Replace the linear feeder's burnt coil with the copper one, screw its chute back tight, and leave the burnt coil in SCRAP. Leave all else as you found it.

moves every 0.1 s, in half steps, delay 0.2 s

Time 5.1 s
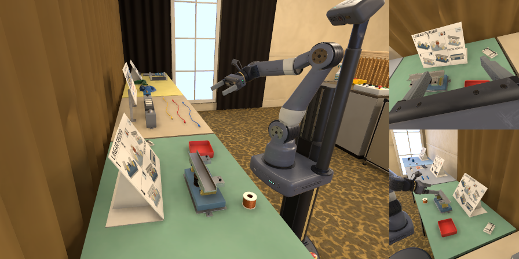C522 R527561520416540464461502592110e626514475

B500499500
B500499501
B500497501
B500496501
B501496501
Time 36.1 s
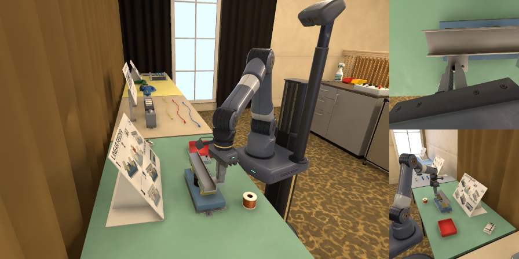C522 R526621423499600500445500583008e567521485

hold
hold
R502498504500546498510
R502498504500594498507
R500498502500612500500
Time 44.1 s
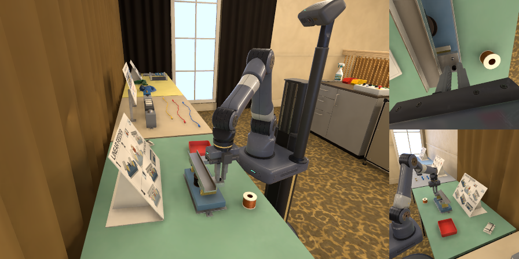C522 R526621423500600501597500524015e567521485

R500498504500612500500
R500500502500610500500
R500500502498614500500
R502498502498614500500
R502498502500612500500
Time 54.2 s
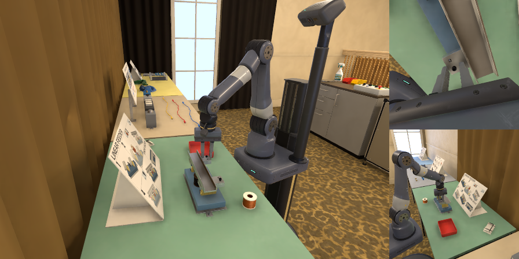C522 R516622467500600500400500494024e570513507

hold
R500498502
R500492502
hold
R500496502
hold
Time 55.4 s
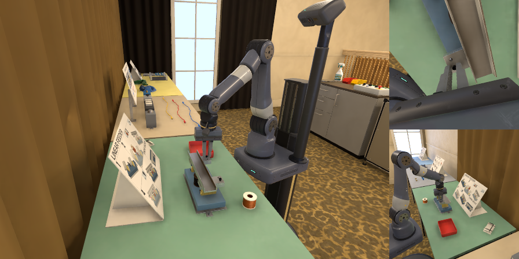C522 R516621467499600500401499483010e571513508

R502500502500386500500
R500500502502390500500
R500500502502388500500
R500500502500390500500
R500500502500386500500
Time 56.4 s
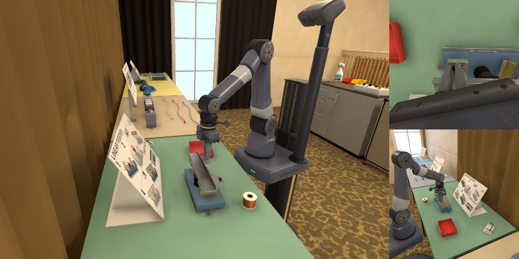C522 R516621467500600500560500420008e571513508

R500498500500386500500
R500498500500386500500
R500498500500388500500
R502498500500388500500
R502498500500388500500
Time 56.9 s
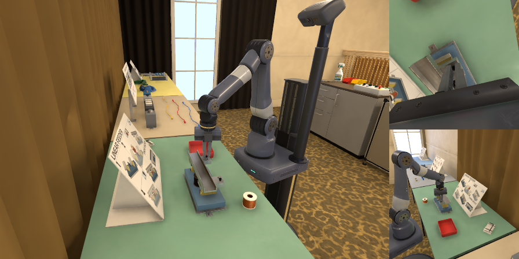C522 R516621467500600500599500513008e571513508

R502498500500390500500
R502498500500388500500
R502498500500386500500
R502498500500388500500
R502498500502388500500
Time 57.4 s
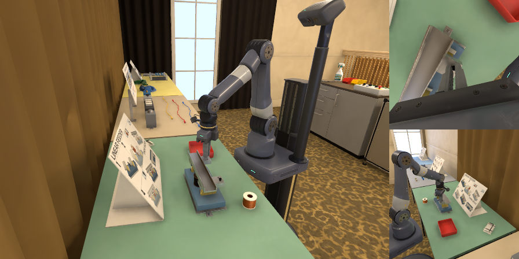C522 R516621467500600500539500592008e571513507

R504498500502396500500
R504498502500432500500
hold
R502500502500496498500
hold
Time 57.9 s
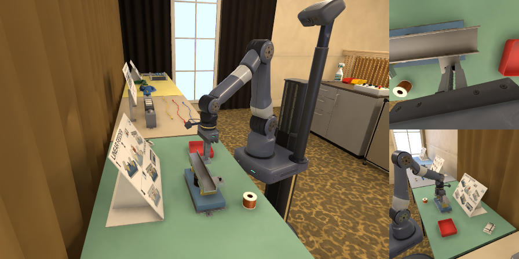C522 R516621467499600500459500591008e571513508

hold
R502498502500548500510
R502496502500594500507
R502496502498614500500
R500498502498614500500
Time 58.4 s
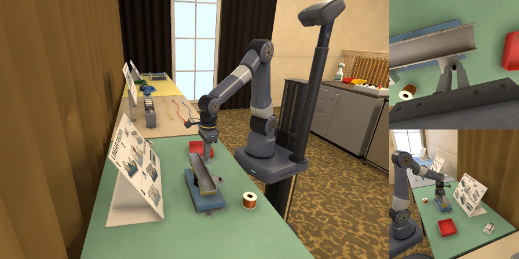C522 R516621467500600501480499598018e571513507

R500500502500610500500
R500500500500610500500
R500500500500610500500
R500500500500614500500
R500498502500612500500
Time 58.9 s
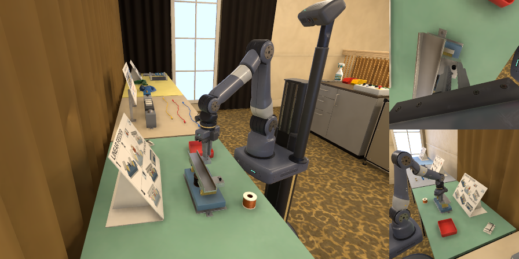C522 R516621467500600500575500566015e571513508

R500498502498610500500
R500500502498612500500
R502500502500612500500
R502500500500614500500
R500498500500612500500
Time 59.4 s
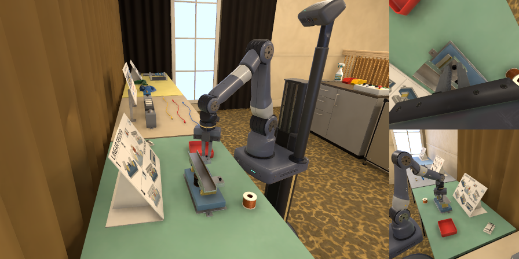C522 R516621467500600500595500468015e571513508

R500498502500610500500
R500500502498610500500
R500500502498612500500
R500500500500612500500
R500498500500614500500
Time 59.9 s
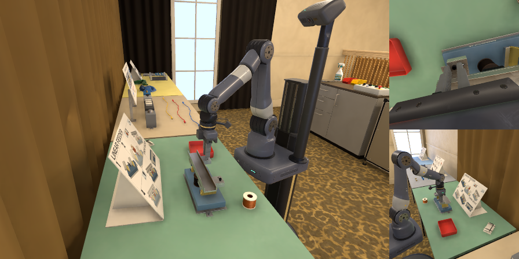C522 R516621467500600500520500402015e571513508

R502498502500610500500
R502500502498612500500
R500500502498614500500
R500498502500610500500
R500498500500612500500
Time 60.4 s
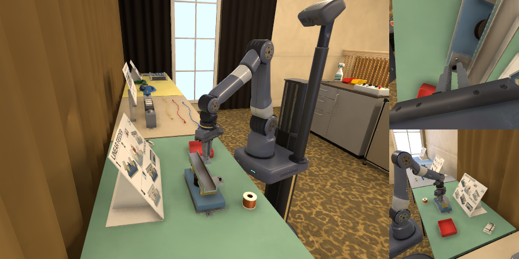C522 R516621467500600499425500434015e571513508

R500500500500610502500
R500502502500612500500
R500502502500614500500
R500502502500602500500
R502500500500566500500
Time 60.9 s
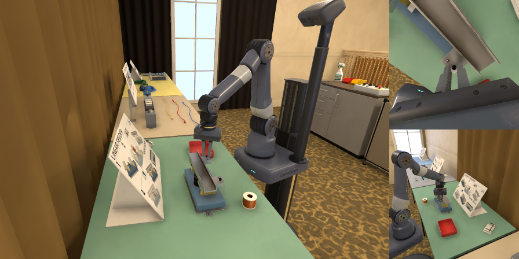C522 R516621467500600500405500532015e571513508

hold
hold
hold
R500500502500454500485
R500500502500408500500
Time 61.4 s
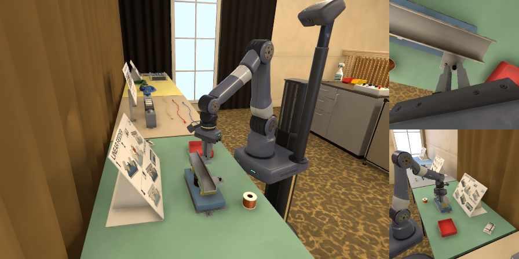C522 R516621467500600500425500566015e571513507

R500500502500390500500
R500500500500388500500
R500500500500388500500
R500500498500388500500
R500500498500390500500
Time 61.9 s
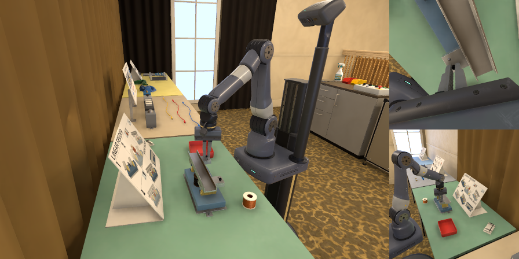C522 R516621467500600500401500486008e571513507

R502500498500388500500
R502500500500388498500
R502500500500388498500
R502500500500390498500
R502500500500388498500
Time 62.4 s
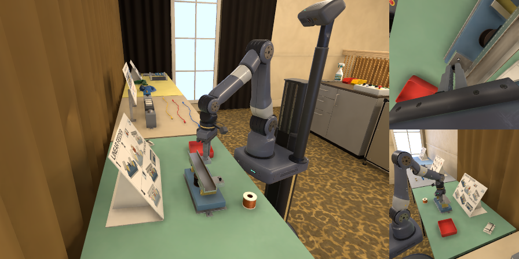C522 R516621467500600500462500407008e571513507

R502500500500388498500
R502500502500390500500
R502500502500388500500
R502500502500390500500
R502500502502388500500
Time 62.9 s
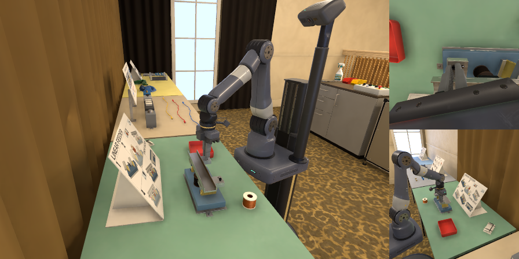C522 R516621467500600500561500421008e571513507

R502500504502388500500
R502500504502390500500
R502500504502388500500
R500500504502388500500
R500500504502386500500
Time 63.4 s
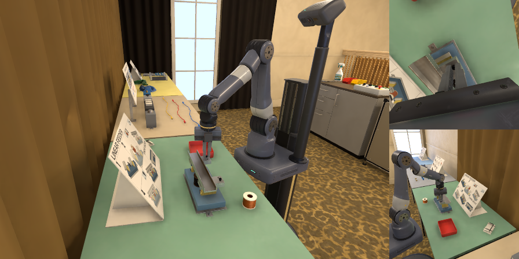C522 R516621466500600500599500513008e571513507

R500500504500388500500
R500500504500388500500
R498500502500388500500
R498500502502390500500
R498500502500388502500
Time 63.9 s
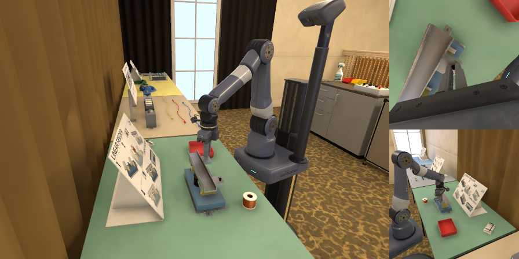C522 R516621467500600500538500592008e571513507

R498500502500396502500
R498500502500434502500
R498500500500478500500
hold
hold
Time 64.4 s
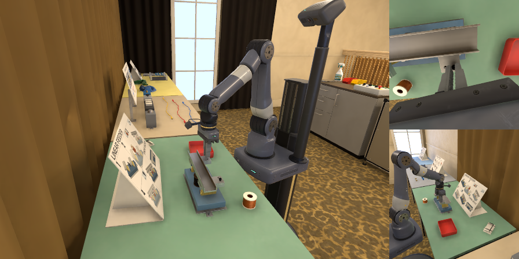C522 R516621467500600500459500591008e571513508

R498498500500548502510
R498498502500594502507
R500498502498610500500
R500498502498614500500
R500498500500612500500
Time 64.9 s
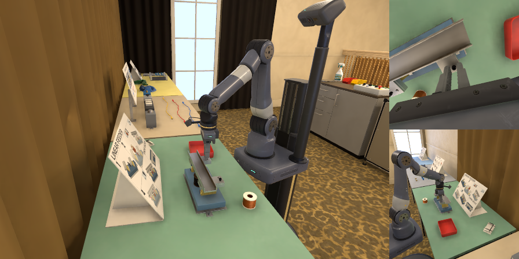C522 R516621467500600500502500600015e571513508

R500498500500612500500
R502500502500610500500
R502500502500610500500
R500500502500614500500
R500500500500614500500
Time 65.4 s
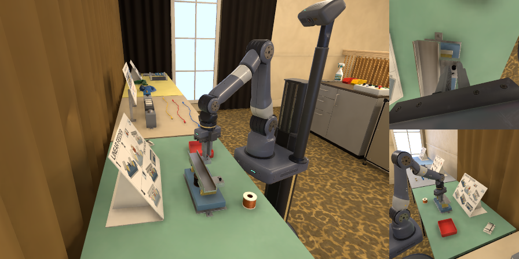C522 R516621467500600500587500549015e571513508

R500500500500612500500
R500498502498610500500
R500498502498610500500
R502500502500612500500
R502500500500610500500
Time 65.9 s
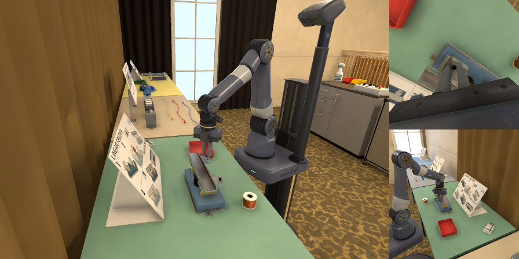C522 R516620467500600500586500448015e571513508

R500500500500610500500
R500498502500612500500
R500498502498612500500
R500500502498614500500
R500500502500614500500
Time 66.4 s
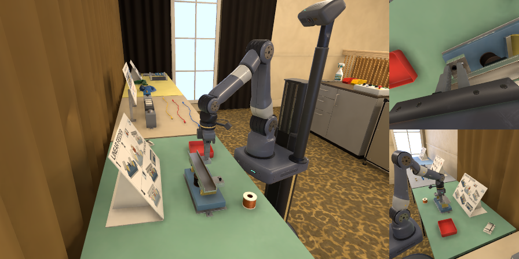C522 R516620467500600500499500400015e571513507

R500500500500610500500
R502498500500612500500
R502498502500610500500
R500500502500610502500
R500500502500612502500
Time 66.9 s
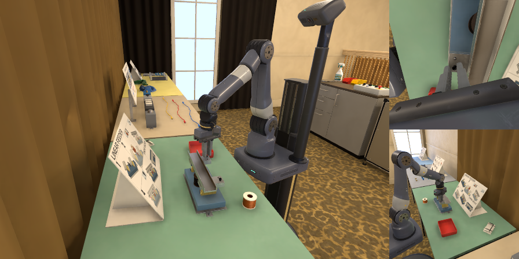C522 R516620467500600500413500451015e571513508

R500500500498612500500
R500500500498614500500
R500502502500602500500
R500500502500566500500
R500500502500526500500
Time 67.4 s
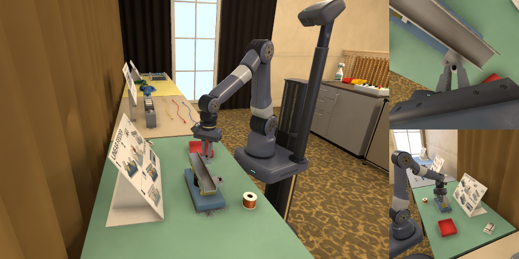C522 R516621467500600500413500550015e571513508

hold
hold
R502500500500452500485
R502500500500406500500
R500498502500388500500
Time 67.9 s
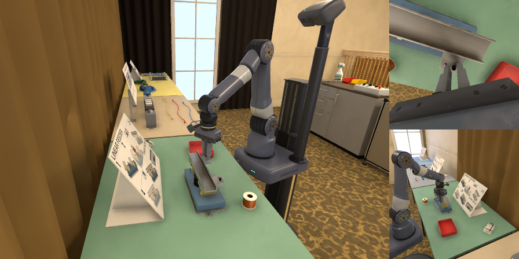C522 R516621467500600500423500564015e571513508

R500498500500388500500
R500498500500388500500
R500498500500390500500
R502498500500390500500
R502498500500388500500
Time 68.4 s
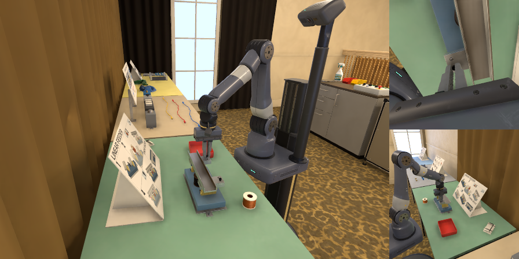C522 R516621467500600500406500466008e571513508

R502498500500388500500
R502498500500390500500
R502498502500386500500
R502498502500388500500
R502498502502388500500
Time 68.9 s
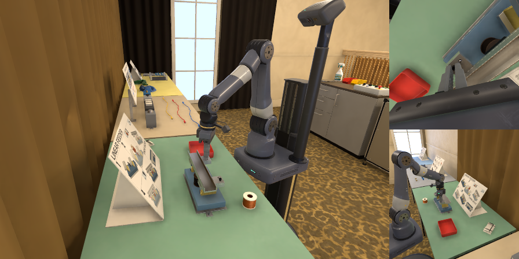C522 R516621467500600500482500402008e571513508

R502498502502390500500
R502498502502388498500
R502498502500388498500
R502498502500386500500
R502498502500386500500
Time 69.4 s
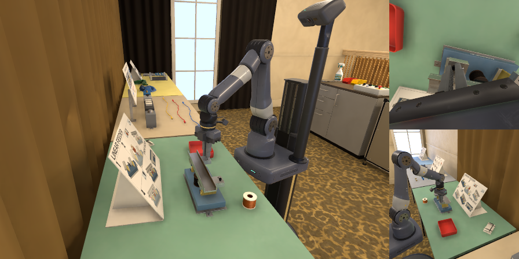C522 R516621467500600500576500435008e571513507

R502498502502388500500
R502498502502390500500
R502498502500386500500
R502498502500386500500
R500498502500388500500
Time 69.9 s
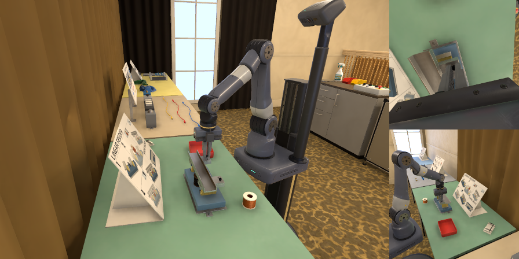C522 R516621467500600500594500533008e571513507

R500498502500390500500
R500498502500388500500
R500498502500388500500
R500498502500390500500
R500498502500394502500
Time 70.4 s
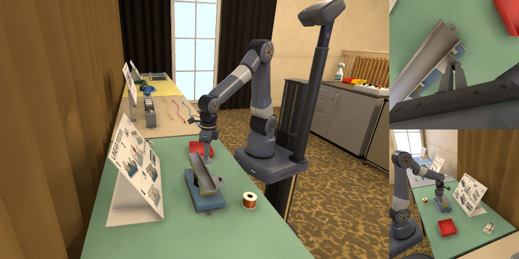C522 R516621467500600500519500598008e571513507

R500498502500432502500
hold
hold
R500498502500500500500
hold
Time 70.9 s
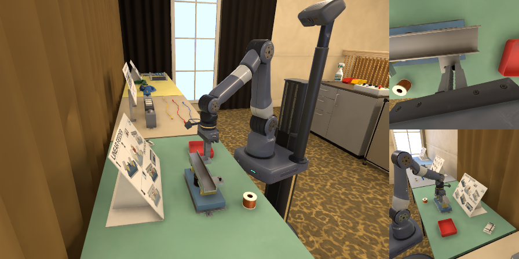C522 R516621467500600500459500591008e571513508

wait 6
R500496502500546500510
R500496502500592500507
R500498502500612500500
R500500502500612500500
R500500502500614500500
R502500502500612500500
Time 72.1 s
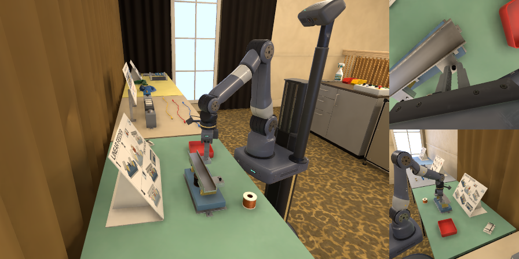C522 R516620467500600500523500597015e571513508

R502498500500612500500
R500498500500612500500
R500500502498612500500
R500500502498614500500
R500498502500612500500
